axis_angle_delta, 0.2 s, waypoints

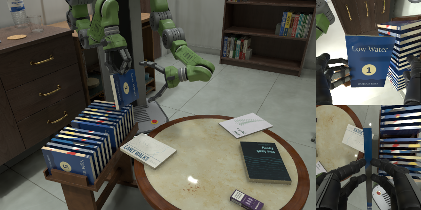R 473 -103 754, 32 5 -95, -53 -82 -22, 7, tips 18 -11 145, 18 12 145, -18 12 145, -18 -11 145. L 468 6 688, -43 -88 -22, 33 8 -94, 126, tips 19 83 141, 18 -83 142, -18 -83 141, -18 83 141. Base. Camera 1478 -254 1150, -83 26 -49, 31 95 -4

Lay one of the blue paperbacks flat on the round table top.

right position: -0.2 1.9 0.4; rotation: -0.09 -0.20 0.98 6.5; gripper: 0.0; thumb: 0.0 3.0 -1.9; index: 0.0 -4.1 -3.0; middle: 0.0 -4.3 -3.1; ring: 0.0 4.1 -2.9
left position: 0.0 0.0 0.0; gripper: 12.6; thumb: 0.0 0.0 0.0; middle: 0.0 0.0 0.0; ring: 0.0 0.0 0.0
base: 0.0 0.0 0.0
